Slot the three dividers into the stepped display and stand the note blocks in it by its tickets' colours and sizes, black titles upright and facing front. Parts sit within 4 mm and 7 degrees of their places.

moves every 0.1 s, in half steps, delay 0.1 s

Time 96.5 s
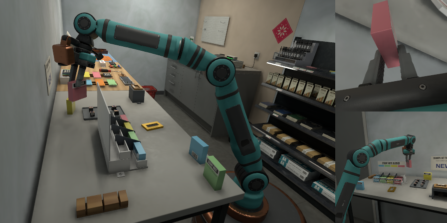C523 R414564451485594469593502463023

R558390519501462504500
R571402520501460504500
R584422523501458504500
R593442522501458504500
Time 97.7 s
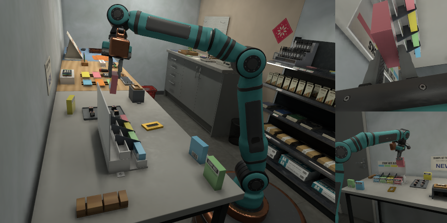C523 R452558454501594465595510531023

R501590484500488500500
R494566487500492500500
R496536494
R499514497
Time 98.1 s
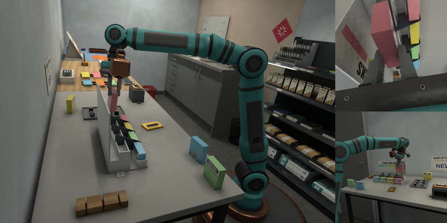C523 R452574451504593465592511538023

hold
hold
R503504499
R502512501
R503516499
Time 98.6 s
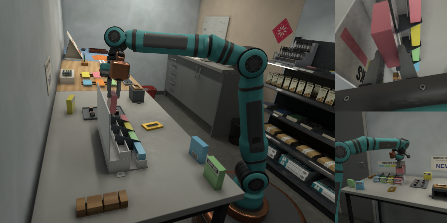C523 R452575451504593465592511538023

R503516497
R504516495
R503518497
R503518499
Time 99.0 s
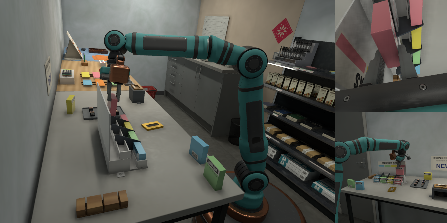C523 R452579451504593465592511538023

R502520501
R500524500
R500526500
R501522498
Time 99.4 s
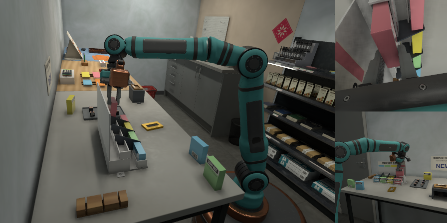C523 R452583451504593465592511538023

R503516499
hold
hold
hold
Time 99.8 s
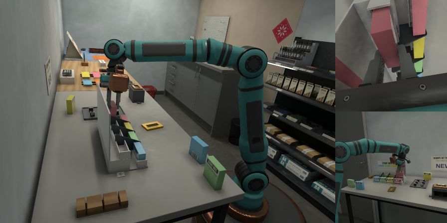C523 R451587451504593464592511538023

R503496499502498501525
hold
hold
R503496499500500500500
hold
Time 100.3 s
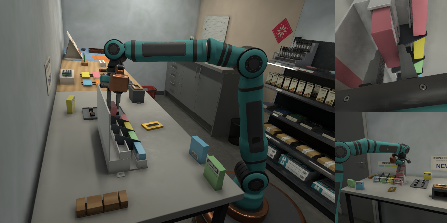C523 R451587451504594465592511539023

hold
hold
hold
R502478501
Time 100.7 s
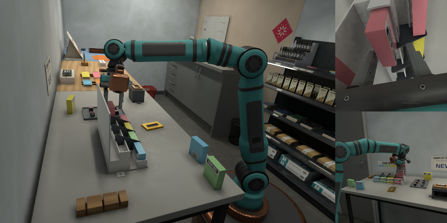C523 R451587451504594465592511539048

R506456502
R521432496498500499500
R542424483496500498500
R570426462495500496500
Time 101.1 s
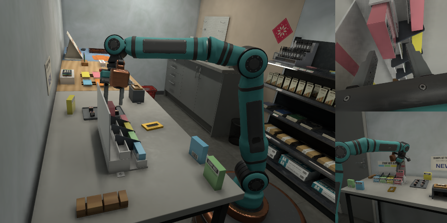C523 R452581451504593465592511539048

R590438447492502494497
R606454434490502492500
R612466429489502491500
R615480428487500488500
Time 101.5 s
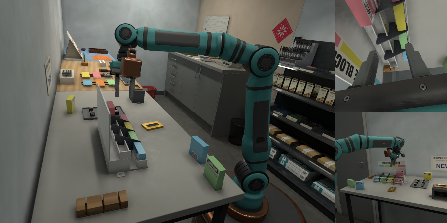C523 R466570443506592461592510537045

R616490426484500487500
R615502427482502486500
R613512426482502486500
R612520428484502487500
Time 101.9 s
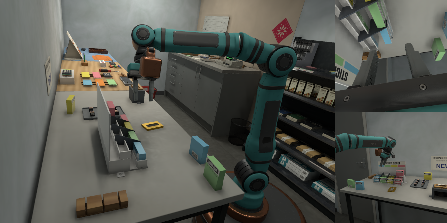C523 R486568430512587453593506536045

R613524427485500488500
R612528429486500491500
R611530431488500491500
R609530430490500492500
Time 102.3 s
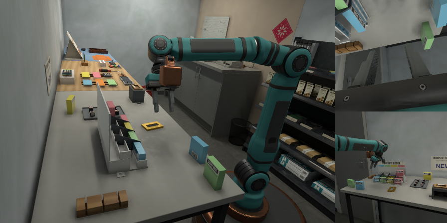C523 R506572417518582445594503535045

R609530430491500495500
R609532430493500495500
R607536431493500495500
R603542429495500496500
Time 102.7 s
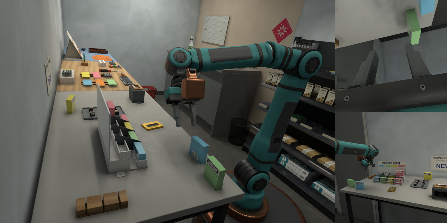C523 R525578405521578441594501535045

R597548429494500498500
R581552436496500499500
R562552448
R533536468
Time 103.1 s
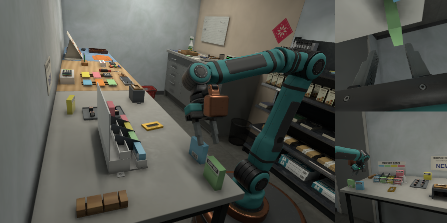C523 R543586392522576439594500535045

R516518485
hold
R502498501
hold
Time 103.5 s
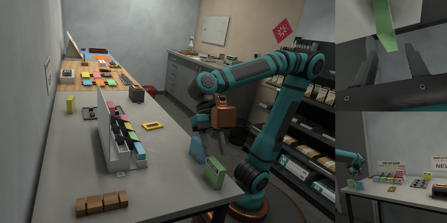C523 R547591388522576439594500535045

hold
hold
R501498503
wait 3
R503518491
R507534481500502500500
R509544476
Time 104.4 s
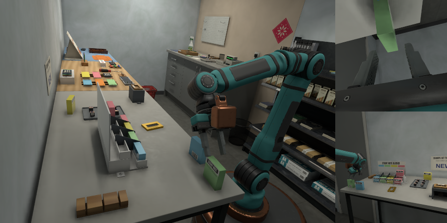C523 R547592388522576439594500535045

R509538480
R507524488
R505512493
hold
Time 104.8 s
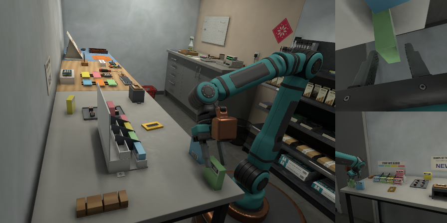C523 R548599384522576439594500534045

hold
hold
R502498501500500500474
hold
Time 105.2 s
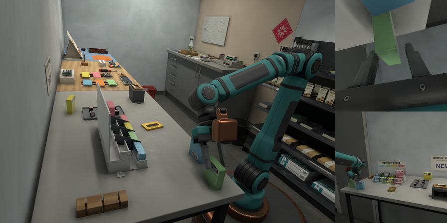C523 R548599383522576438594500534045

hold
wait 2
R500498500500500500494
hold
hold
